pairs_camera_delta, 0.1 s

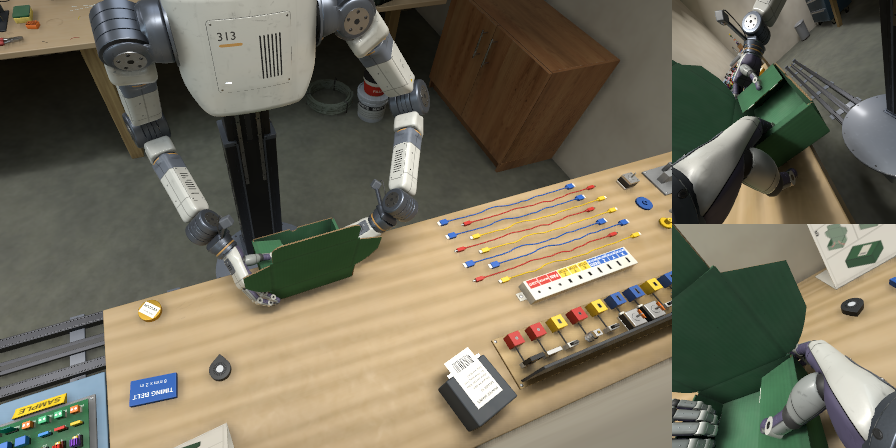R -155 140 1047, 85 22 48, 1 90 -43, 96, tips 15 -8 123, 21 106 124, 4 106 125, -13 107 121, -29 105 102. L 29 76 1155, -17 60 78, 93 -17 33, 38, tips 15 -26 124, 21 -79 125, 4 -79 124, -12 -76 121, -27 -77 109. Base. Camera 1002, 7 -58 -81

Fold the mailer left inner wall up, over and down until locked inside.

R: position x=+0 y=+0 z=+0 rotation rx=-0.1 ry=+0.0 rz=+0.0 thumb thumb_x=-2 thumb_y=+1 thumb_z=+0 index index_x=+0 index_y=+1 index_z=+0 middle middle_x=+0 middle_y=+0 middle_z=+0 ring ring_x=+0 ring_y=+0 ring_z=+0 little little_x=+0 little_y=-1 little_z=+0 | L: position x=-3 y=+0 z=-1 grip=-5 thumb thumb_x=+0 thumb_y=+2 thumb_z=+0 index index_x=+0 index_y=+8 index_z=+0 middle middle_x=+0 middle_y=+8 middle_z=+1 ring ring_x=+0 ring_y=+6 ring_z=+1 little little_x=+0 little_y=+6 little_z=+0 | base forward=+0 left=+0 turn_left=+0.0
